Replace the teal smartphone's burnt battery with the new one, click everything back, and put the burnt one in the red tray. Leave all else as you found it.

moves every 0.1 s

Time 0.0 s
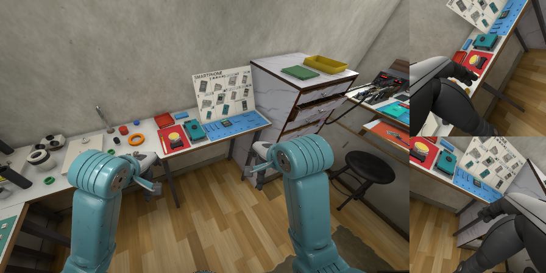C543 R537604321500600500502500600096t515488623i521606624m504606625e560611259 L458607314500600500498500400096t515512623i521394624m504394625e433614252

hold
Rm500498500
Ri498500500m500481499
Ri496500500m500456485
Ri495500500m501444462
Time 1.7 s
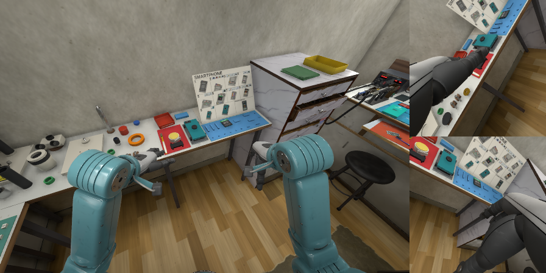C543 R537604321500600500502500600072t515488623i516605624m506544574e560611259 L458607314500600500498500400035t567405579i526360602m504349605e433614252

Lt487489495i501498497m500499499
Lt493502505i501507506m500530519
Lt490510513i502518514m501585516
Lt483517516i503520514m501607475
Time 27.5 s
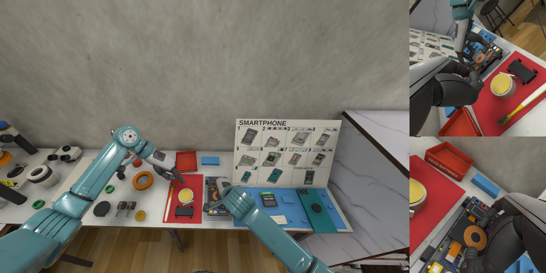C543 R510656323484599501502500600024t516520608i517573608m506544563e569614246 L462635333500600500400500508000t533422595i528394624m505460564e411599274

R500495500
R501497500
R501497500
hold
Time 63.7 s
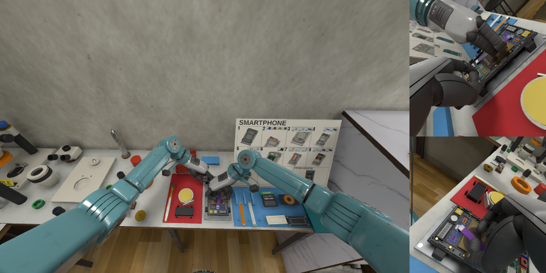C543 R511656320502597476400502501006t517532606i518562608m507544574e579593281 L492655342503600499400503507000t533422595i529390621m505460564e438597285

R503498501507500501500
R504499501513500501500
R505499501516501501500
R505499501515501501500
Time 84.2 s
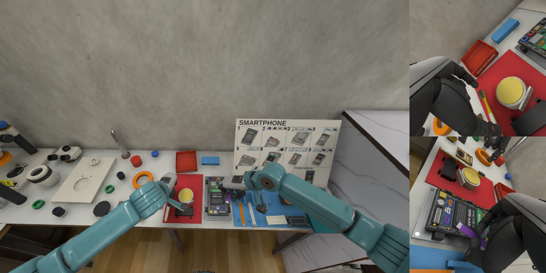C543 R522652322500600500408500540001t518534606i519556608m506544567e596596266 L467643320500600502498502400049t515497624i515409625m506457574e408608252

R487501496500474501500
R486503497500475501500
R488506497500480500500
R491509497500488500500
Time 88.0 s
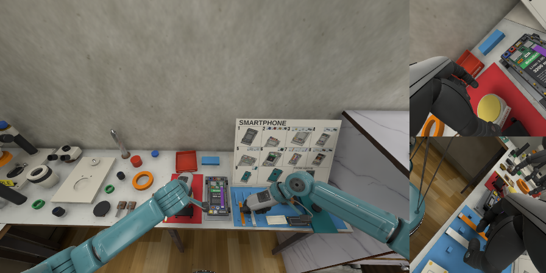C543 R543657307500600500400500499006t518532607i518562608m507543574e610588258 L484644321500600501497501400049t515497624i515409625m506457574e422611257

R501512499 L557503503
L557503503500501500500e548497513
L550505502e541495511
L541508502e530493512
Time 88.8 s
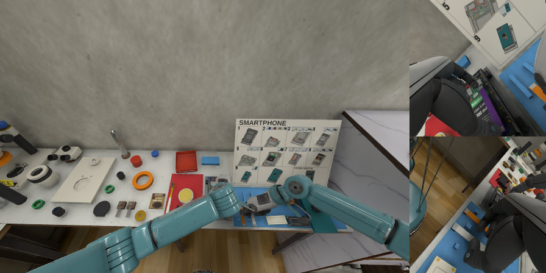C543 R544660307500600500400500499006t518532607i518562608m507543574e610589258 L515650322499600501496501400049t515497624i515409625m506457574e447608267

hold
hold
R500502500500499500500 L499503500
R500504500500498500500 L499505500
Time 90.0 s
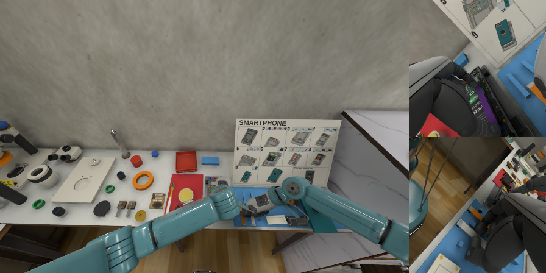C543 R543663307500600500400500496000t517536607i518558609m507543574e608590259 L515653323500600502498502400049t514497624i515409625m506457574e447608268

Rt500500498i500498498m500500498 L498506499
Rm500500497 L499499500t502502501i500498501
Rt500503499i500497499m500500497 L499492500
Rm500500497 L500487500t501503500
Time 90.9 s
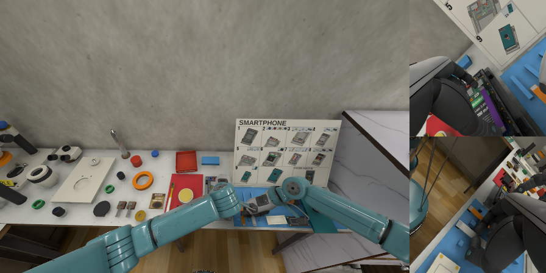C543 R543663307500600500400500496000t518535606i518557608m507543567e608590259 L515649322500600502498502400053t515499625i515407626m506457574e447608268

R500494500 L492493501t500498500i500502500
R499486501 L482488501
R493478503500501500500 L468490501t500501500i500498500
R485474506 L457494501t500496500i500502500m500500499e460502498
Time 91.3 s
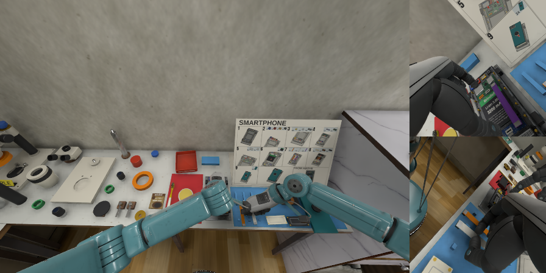C543 R542658307500600500400500497000t518535606i518557608m507543567e609588259 L507645323500600502498502400050t515498625i515408626m506457574e440608268

R471479512500502500500 L448496502t500499500i500500499m500500501e451499496
R458488518500502500500 L443497502i501500500m500500501
R452495521500502500500 L441497502t500495500i500503500m500500498
R451498521500502500500 L443497502t500500499i500502500m500499500
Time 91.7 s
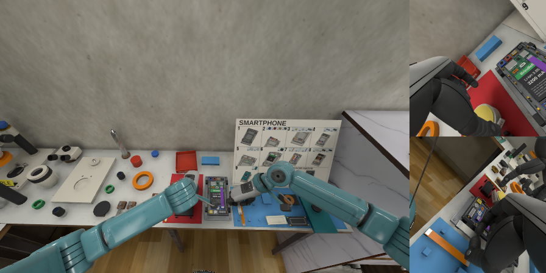C543 R527652314500600500400500499000t518535606i518557608m507543567e600591268 L484644323500600502498502400048t515496625i515408626m506457574e418607264

R457501518500502500500 L450497501t500496500i500506500m500500498
R465504515500502500500 L458498501t500503500i500499500m500500501e462487491
R477508510 L469498501
R488510506 L480499501
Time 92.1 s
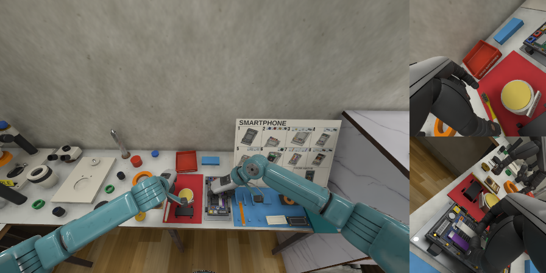C543 R511653321500600499400500502000t518535606i518557608m507543567e587594276 L465643324500600502498502400047t515495625i515411626m506456574e402602260

R495508502 L490500500
L497500500
hold
hold
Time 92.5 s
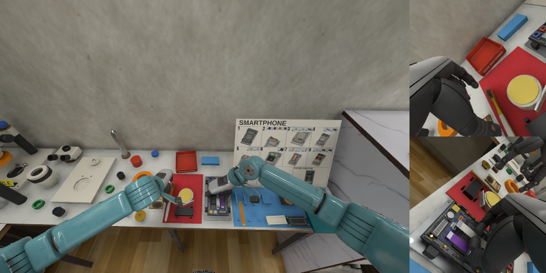C543 R510655321500600500400500502000t518535606i518557608m507543567e585595276 L463643324500600502498502400048t515496625i515410626m506456574e400602259

R500501500500502500500
R500502500500503500500
R500503500501503500500t500502500i501497498m500501499
R500503500501503500500
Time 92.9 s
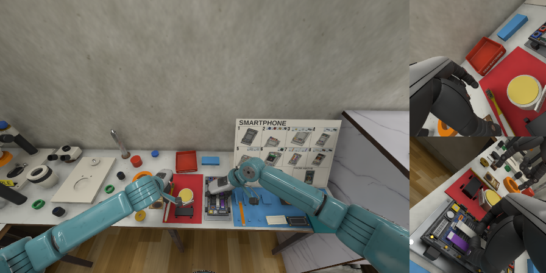C543 R510656321500600500400500506000t518535607i519556608m507544566e585596275 L463643324500600502498502400048t515496625i515410626m506456574e400602259

R500503499500502500500
R500503500t500503499
Rt500503498
R500501500
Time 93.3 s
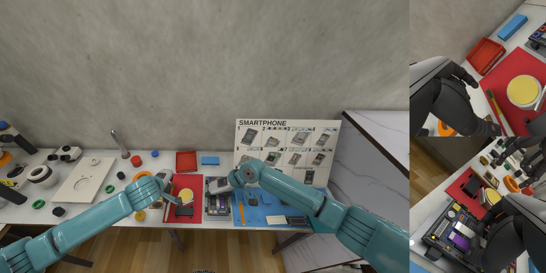C543 R510657321500600500400500507001t518535607i519556607m507544566e585596275 L463643324500600502498502400048t515496625i515410626m506456574e400602259

Rt500501500i500499500
Rt500499501i500500499
Ri500501500
Rt500497500i500502499
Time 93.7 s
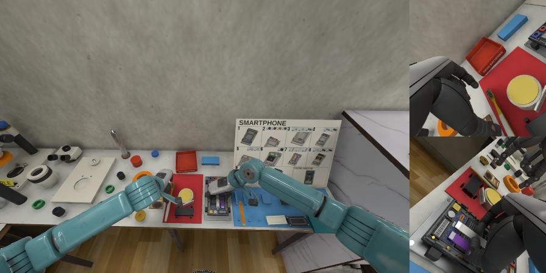C543 R510657321500600500400500507001t518534607i519557607m507544566e585596275 L463643324500600502498502400048t515496625i515410626m506456574e400602259

Ri500502500
hold
Rt500498501
hold
Rt500498501
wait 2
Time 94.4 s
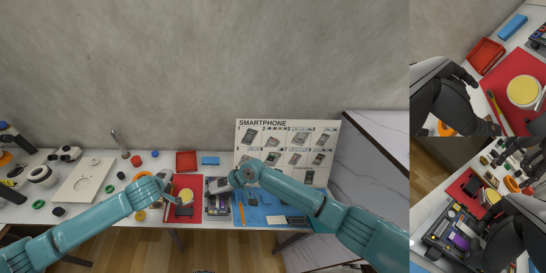C543 R510657321500600500400500507004t518532607i519559607m507544566e585596275 L463643324500600502498502400048t515496625i515410626m506456574e400602259

R502494499t500498501
R506487496
R516485490t500501500i499501500m500499503
R528489483500499500500t500501499i499503500m500499505 L501500500
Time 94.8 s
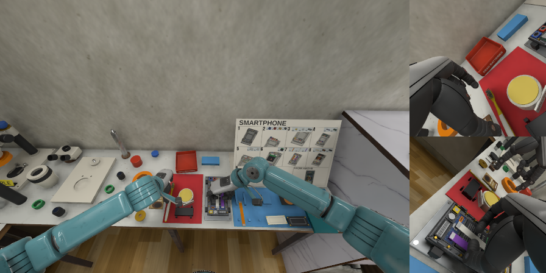C543 R513653319500600501400500507006t518531607i519559607m507544566e590595273 L463643324500600502498502400048t515496625i515410626m506456574e400602259

R538495476500497500500m500500506 L508500500500501500500
R543501473500497500500m500500505 L517501499
R538510476499498500500i500501501m500500502 L528501499500501500500
R529517482499498500500m499500502 L538502499500501500500
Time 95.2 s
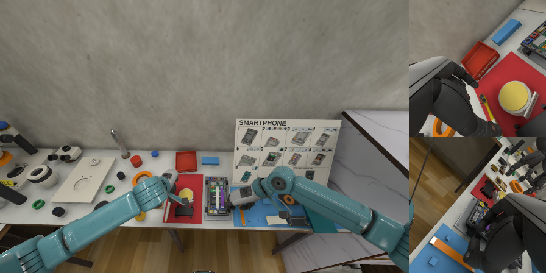C543 R530653309500600501400500503006t518532606i518562607m507543573e604591263 L470643324500600502497502400048t515496625i515410626m506456574e406604261

R516519490 L548503499
R506517496500499500500 L554503499500501500500e545509514
R501511500m500500501 L557502498500502500500e547505514
L556503498500502500500e548503511
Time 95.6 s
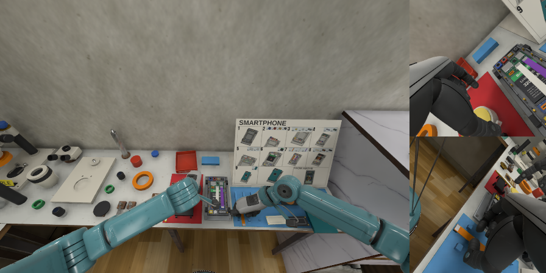C543 R534660306500600500400500502006t518532606i518562608m506543574e606592260 L492644323500600501495501400048t515496625i515410626m506456574e425608266

L550505498500502500500e543501507
L541508499e535500504
L526512500
L512514500
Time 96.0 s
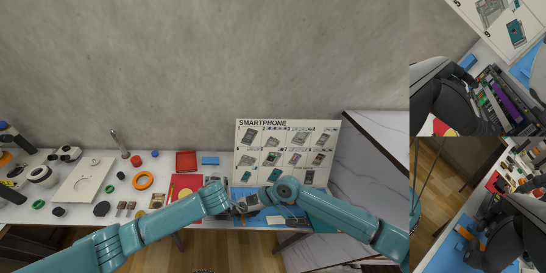C543 R534660306500600500400500502006t518532606i518562608m506543574e605592260 L509648323499600501493501400048t515496625i515410626m506456574e440608269

L504509499500501499500
hold
hold
R500502500 L499503500
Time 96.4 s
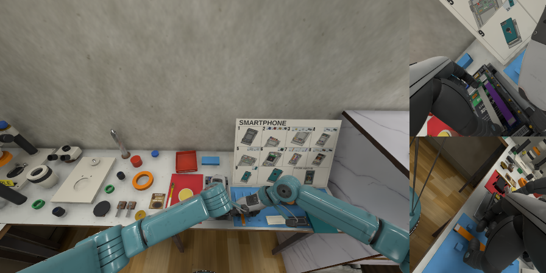C543 R534660306500600500400500502006t518532606i518562608m506543574e606592260 L510650322500600501492501400048t515496625i515410626m506456574e441608268

R499504500500499500500 L499506500500499500500
R499505499 L499507500
R499505500500499501500 L500506500501499500500
R500505500 L500504500501497500500
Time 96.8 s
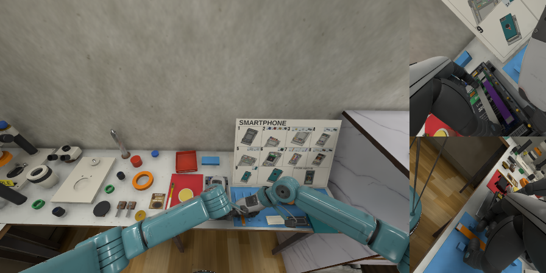C543 R534662306500600500400500501006t518532606i518562608m506543574e605593260 L510652323500600502494502400048t515496625i515410626m506456574e441609267

R500505500500499500500t500503500i500497500 L500503500500495500500
Rt500505500i501495500 L499505500
R500501500i501495500 L499508499
Ri501494500 L499510499
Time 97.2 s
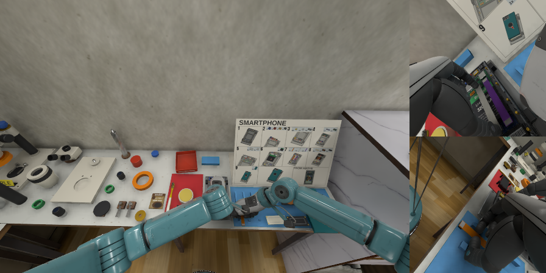C543 R534663306500600500400500500001t518535606i519559608m506543574e604593260 L510653323500600502498502400049t515497624i515410626m506456574e442609267

Rt500497500i500499499 L499511499t500502500i500498500
Rt500499499i500497498m500500498 L499506499i501497500
Rt500500498m500500497 L498499499t501502500
Rt500502499m500500497 L499492499t501502500i500497499
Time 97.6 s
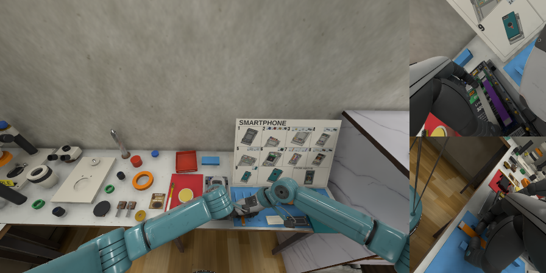C543 R533663306500600500400500500001t518534606i519557608m506543573e604593260 L510653323500600501498501400050t515497624i515408626m506456574e442609267

Rm500500497 L500487500t501503500
Rm500500497 L500490500t501501500i499500500
L500496500t500499500i500501500
L500500500500499500500t499499500
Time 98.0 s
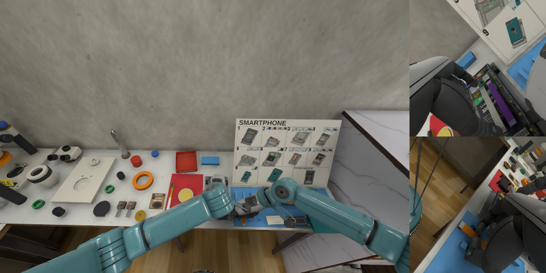C543 R534663306500600500400500500001t518535606i519557608m506544569e604593260 L510649322500600502498502400053t516499624i515407625m506456574e442609267

hold
L500500500
R500499500 L498499500t500498500i500502500
R500492500 L492494500e491498504
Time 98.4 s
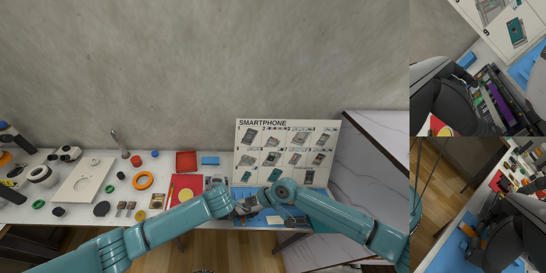C543 R534663306500600500400500500001t518535606i519557608m506543569e604593260 L510649322500600502499502400051t515499624i515408625m506456574e442609267

R498483501 L484489501e484498504
R490476506500501500500 L472489501
R478473511 L461493501
R462480519 L452496501
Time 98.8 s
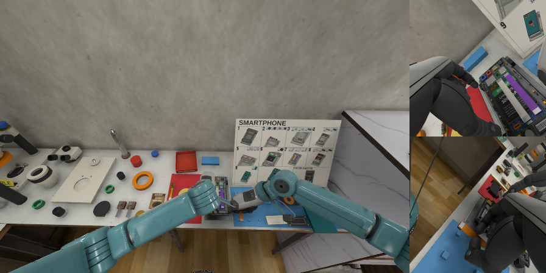C543 R529654308500600500400500500001t518535606i519557608m506543569e604592263 L499645323500600502499502400049t515497624i515410625m506456574e432609267

R451491524500501500500 L447497502
R451499524 L446497502e451492492
R458502521500501500500 L448497502500501500500
R472507514 L455497501
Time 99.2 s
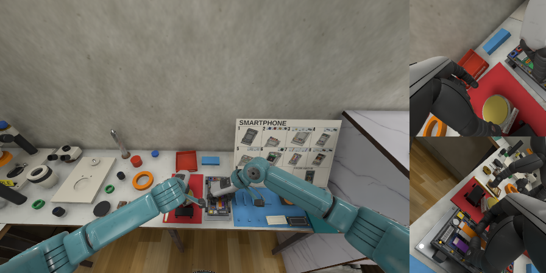C543 R510652318500600500400500502001t518535606i519557608m506543569e587595275 L476644323500600502498502400049t515497624i515410625m506456574e411606262

R484511507 L463498501
R494508503 L473498501
L481499500
L490500500
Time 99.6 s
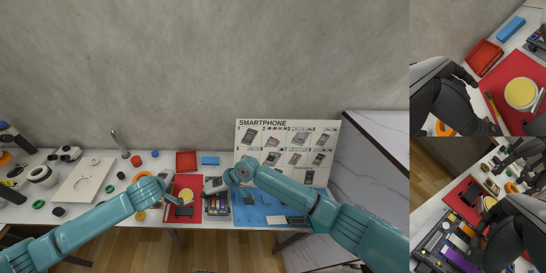C543 R505655320500600500400500502001t518535606i519557608m506543569e582596276 L463643324501600502498502400049t515497624i515410625m506456574e400602259

hold
hold
R500502501
R499503501500501500500
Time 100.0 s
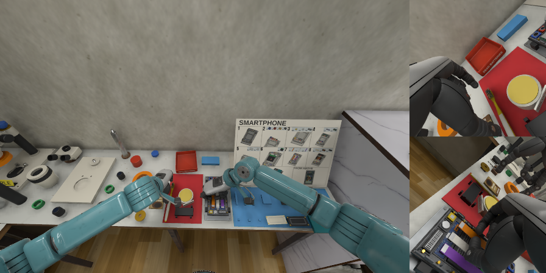C543 R505656320500600500400500502001t518535606i519557608m506543569e582596276 L463643324500600502498502400049t515497624i515410625m506456574e400602258

R499504500
R500504500500501500500
R500504500
R500503500
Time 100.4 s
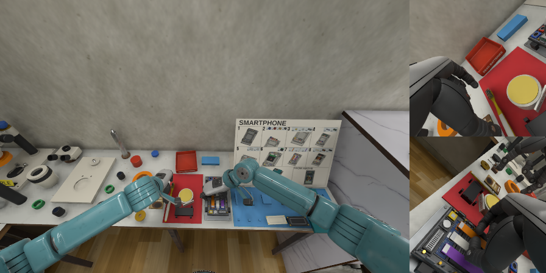C543 R505657320500600500400500503001t518534606i519557607m506543569e581597276 L463643324500600502498502400049t515497624i515410625m506456574e400602258

R500502500
Rt500501500
Ri500499500
Rt500499500i500501500
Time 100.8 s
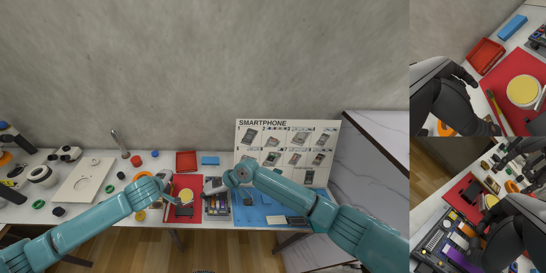C543 R505657320499600500400499503001t518534606i519556607m506543569e581597276 L463643324500600502498502400049t515497624i515410625m506456574e400602259

Ri500502500
Rt500498500
hold
Ri499502501
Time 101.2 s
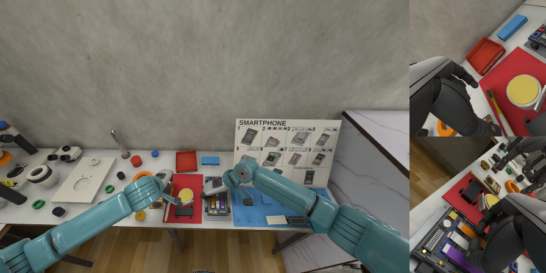C543 R505657320500600500400500503003t518533606i519557606m506543569e581597276 L463643324500600502498502400049t515497624i515410625m506456574e400602259

hold
Ri499502501
Rt500499500i500502501
hold
R500500500i500503502
R503493499500502500500
R508487498500505500500t500501500i499502502
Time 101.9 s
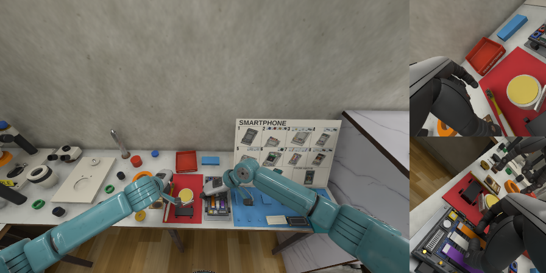C543 R506656320500600500400500504005t518532606i519560608m506543569e582597275 L463643324500600502498502400049t515497624i515410625m506456574e400602258

R521488495500512500500i499501500m500500502e527495489
R534492492500519500500t500498500i499503499m500500504 L502500500
R542497490500524500500t499492500i499509499m500499503 L508500500
R544501489499525500500t499488501i499511500m500500502 L515500500
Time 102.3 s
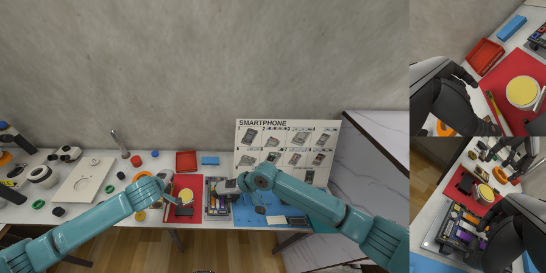C543 R518652317500600500404500529009t518530606i518564608m506543572e596595267 L464643324500600502498502400049t515497624i515410625m506456574e401602259

R545503490499525500500i499509500m500500502 L525501499
R545503490500525500500m500501502 L534502499500499500500
R545503489500525500500 L544503499e538510513
R544503489500525500500 L550503499e544509515
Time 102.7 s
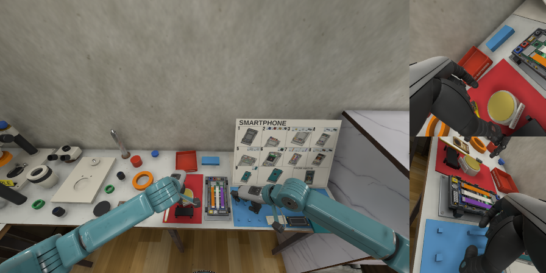C543 R538654313500600500422500562023t517521607i517573608m506544574e609592251 L478644323501600502499502400049t515497624i515410625m506456574e413607263

R544504490500526500500 L552503499500499501500e548507513
R544504490500526499500 L552503498
R544503489500525499500 L546506498
R544503489499525500500 L536509499
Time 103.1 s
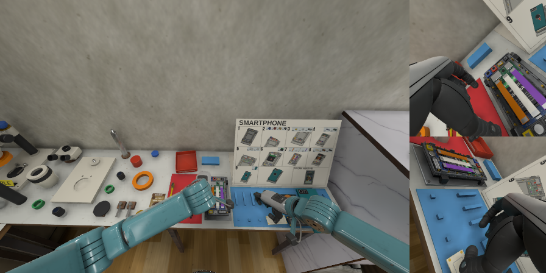C543 R557655308500600500451500587023t517521607i517573608m506544574e617588236 L499645323499600501500501400049t515497624i515410625m506456574e433609267

R544503489499525500500 L522512500
R544503489500525500500 L510513500500500499500
R543504489500525500500 L503509499
R540505490500523499500
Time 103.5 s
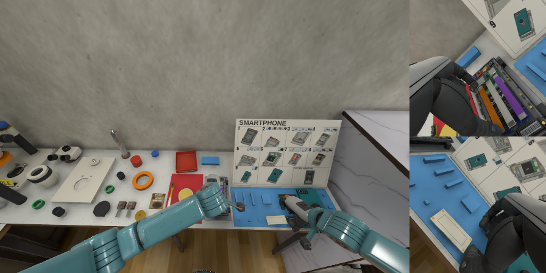C543 R576656304499600499486501599023t517521607i517573608m506544574e621583224 L506650323500600501500501400049t515497624i515410625m506456574e439609267

R530507493500516499500
R519508495500509500500
R509506498500504500500
hold
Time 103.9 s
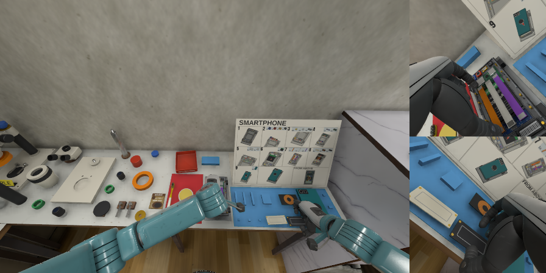C543 R585659301499600499502501600023t517521607i517573608m506544574e620583220 L506650323500600501500501400049t515497624i515410625m506456574e439609266

hold
hold
R499502500500499500500 L500503500
R499503499500498500500 L499505500
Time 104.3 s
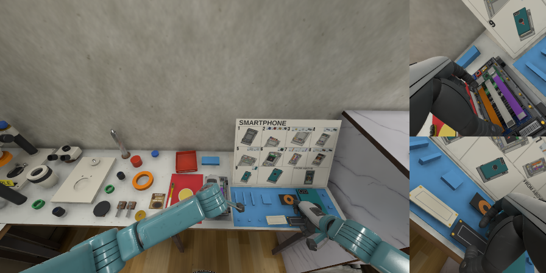C543 R585660301499600500501501600023t517521607i517573608m506544574e620583220 L506651323500600501500501400049t515497624i515410625m506456574e439609266

R500504499500497499500 L500506500
R500505500499497499500 L500506500
R500505500 L500504500500501500500
R500504500t500503500i500497500 L500502500500502500500
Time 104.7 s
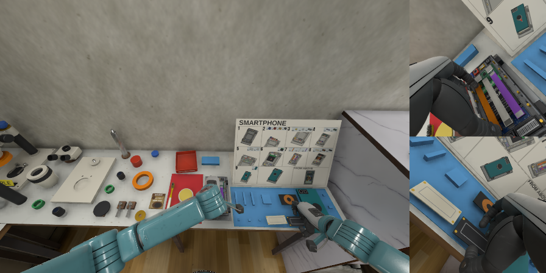C543 R585662301500600499498501600023t517521607i517573608m506544574e620583220 L506653323500600501499501400049t515497624i515410625m506456574e439609266

R500503500t500505500i500495500 L499504499
L499507499
Ri500495500 L499510499
Rt500498499i500499499 L499511499t500501500i500498501
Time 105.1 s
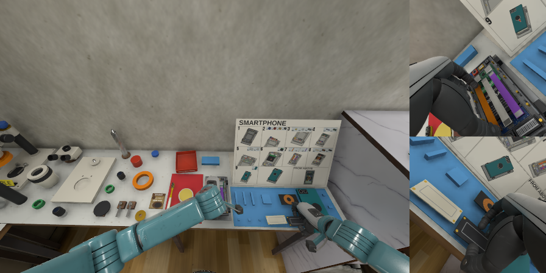C543 R585662302500600499498501600017t517524607i517569608m506544574e620584221 L506653323501600502498502400050t514498624i515410625m506456574e438610266

Rt500501499i501497499m500500499 L498505499499500501500
Rt500504498i501495498m500500497 L498498499t502501501i501497501e498499504
R500500500 L499492500
Rt501506498i501494498m500500497 L500487500t501502500
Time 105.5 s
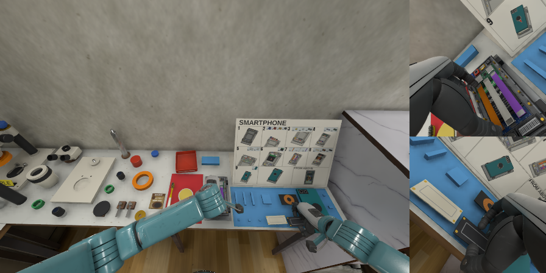C543 R585662301500600499498501600017t517524607i517568608m506544571e620583220 L505651323500600501498501400052t516499625i515407626m506456574e438609267

Rm500500497 L500490500t500501500
Rm500500497 L500496500i499501499
Rt500506498m500500497 Lt499500500
hold
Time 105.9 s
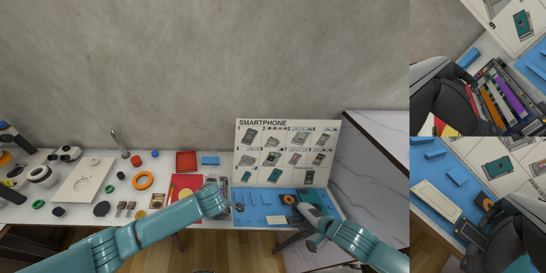C543 R585662301500600499498501600017t517524607i518568608m506544568e620583220 L505649323500600501498501400052t515499625i515408625m506456574e438609267

R499499500m500500497 L499499500t500499500i500501500
R497493501 L491493501t500496498i500507493
R493487504m500500497 L481488501t500491492i501513484
R479486511 L466489501t500489485i501512483
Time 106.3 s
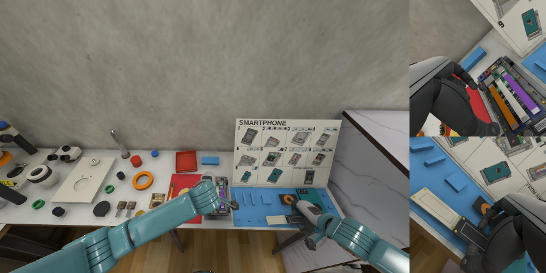C543 R583658302501600499498501600017t517524607i518568608m506544565e620583221 L500646323500600501498501400039t515492621i515420615m506456574e434609267

R463488518 L453493501499500500500t500490484i501509489
R450492523500501500500m500501498 L444495502t501490489i501510497e450493493
R443495526 L442496502499500500500t501488495i501510500e447489491
R441497528500501500500 L446496502t501490498i501512500e453488489
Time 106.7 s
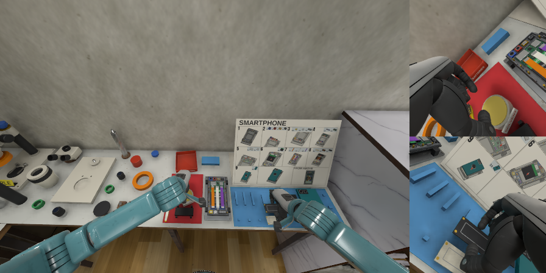C543 R561656312500600499499501600018t517524607i518568608m506545562e608598229 L476644323500600500498500400020t516479607i517431608m506456574e414606264

R441497529 L454497501t501490499i501511499e461488489
R441496528501501500500 L466498501i501506499
R441496528 L477499501t501495500i501504500
R441497528500501500500 L489499500t501494500
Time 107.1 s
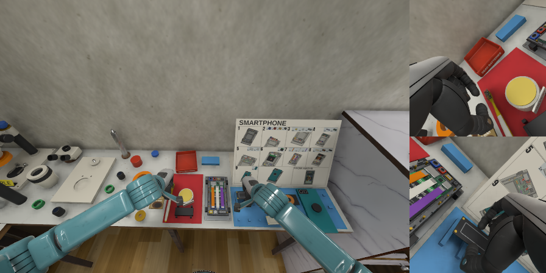C543 R535654325501600499501501600018t517524607i518568608m506545562e586610244 L463643324500600500498500400007t517470607i518439608m506456574e401602260

R442497528 L496500500t500504499i500503499
R446497525500501501500 L500500500t500501499i501504498m500500498
R454499521e461498526 Lt500498500i499500500m500500501
R467503515e473496518 Lt500497501m500500501
